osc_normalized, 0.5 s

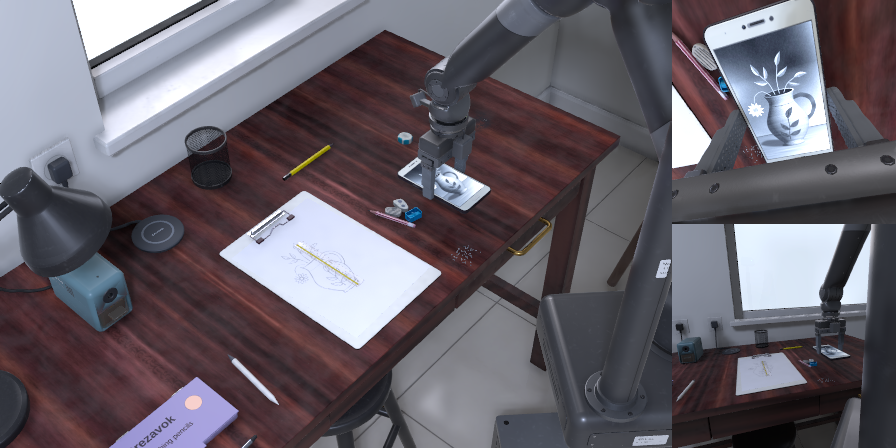R 429 340 69, -1 1 -100, 71 -71 -1, 85. Camera -859 551 1207, 72 0 -69, -4 -100 -4

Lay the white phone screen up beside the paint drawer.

[0.400, -0.386, -0.142, 0.000, 0.000, 0.000, -0.37]
